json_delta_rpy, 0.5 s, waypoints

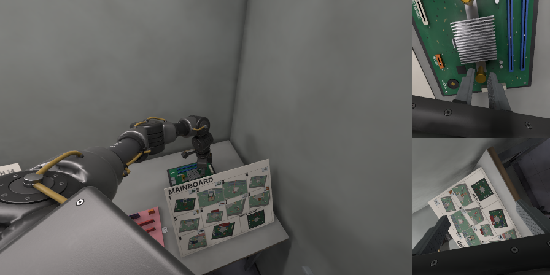R 327 -128 980, 67 53 -51, -51 -16 -84, 110. L 569 375 868, 0 0 -100, 85 53 0, 22. Base. Head 34 43. Camera 118 47 1624, 60 41 -69, 57 -82 0

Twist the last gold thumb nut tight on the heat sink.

{"right": {"position": {"x": -0.1, "y": 0.2, "z": -0.3}, "rotation": {"roll": 0.0, "pitch": -0.2, "yaw": 0.0}}, "left": {"position": {"x": -0.6, "y": 0.3, "z": -0.3}, "rotation": {"roll": 0.0, "pitch": 0.0, "yaw": 65.8}}, "base": {"forward": 0.5, "left": 0.1, "turn_left": 0.0}}
